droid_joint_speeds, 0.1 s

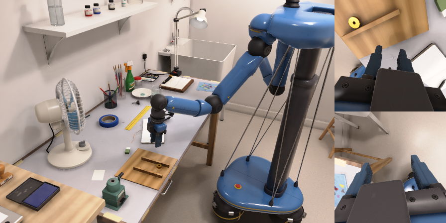R joints 34 -9 139 0 -105 22, 364 -410 861, 36 -24 -90, -80 -57 -16, 80. L joints 66 38 73 4 -110 6, 323 732 848, 7 0 -100, 94 -33 7, 33. Torso joints 584. Base. Camera -415 1626 1660, 53 -70 -48, -79 -61 2

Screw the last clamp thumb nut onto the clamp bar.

[0.00, 0.00, 0.00, 0.00, 0.00, 0.00, 0.15, 0.21, 0.17, -0.38, -0.17, 0.18, 1.03, 0.65, 0.000, 0.000, 0.000, 0.00]
